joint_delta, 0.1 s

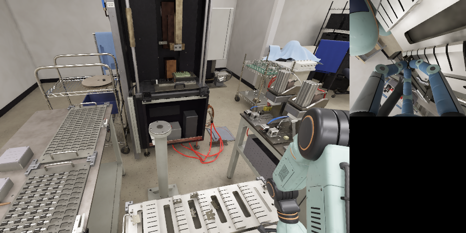R joints 33 41 117 -23 55 46, 166 -239 844, -68 -1 -73, 38 -86 -34, 7, tips 0 -11 146, 12 6 147, -9 5 147. Torso joints 279. Base. Camera 60 193 1550, 82 -16 -54, -19 -98 0

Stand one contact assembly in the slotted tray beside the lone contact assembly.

R500507499498492504493t500504498i492495496m506498497
